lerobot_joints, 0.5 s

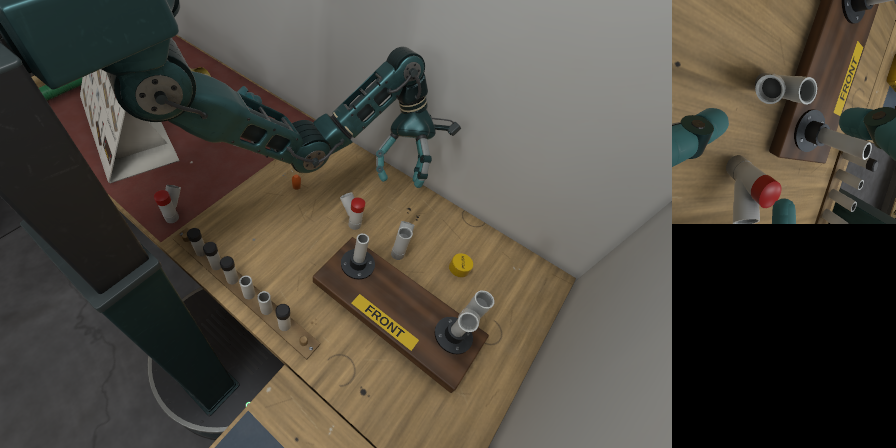R joints 21 40 87 -20 -110 142, 457 -269 167, -54 -38 -75, -84 15 53, 86, tips 0 -51 152, 44 26 153, -44 25 152. Torso joints 632. Base. Camera -143 -512 832, 47 34 -81, 64 -76 6
{"j1.pos": 21.1, "j2.pos": 39.8, "j3.pos": 87.3, "j4.pos": -19.8, "j5.pos": -110.3, "j6.pos": 142.4, "grip.pos": 58, "thumb_x.pos": 0.0, "thumb_y.pos": -51.3, "thumb_z.pos": 152.1, "index_x.pos": 44.5, "index_y.pos": 25.7, "index_z.pos": 152.7, "middle_x.pos": -44.0, "middle_y.pos": 25.4, "middle_z.pos": 152.2, "t1.pos": 632.4, "forward.pos": 0.0, "left.pos": 0.0, "turn_left.pos": 0.0}

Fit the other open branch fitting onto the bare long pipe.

{"j1.pos": 29.2, "j2.pos": 45.2, "j3.pos": 67.6, "j4.pos": -13.1, "j5.pos": -107.5, "j6.pos": 139.1, "grip.pos": 58, "thumb_x.pos": 0.0, "thumb_y.pos": -51.1, "thumb_z.pos": 152.1, "index_x.pos": 44.1, "index_y.pos": 25.8, "index_z.pos": 152.5, "middle_x.pos": -44.1, "middle_y.pos": 24.9, "middle_z.pos": 152.1, "t1.pos": 632.4, "forward.pos": -0.1, "left.pos": 0.0, "turn_left.pos": 0.0}
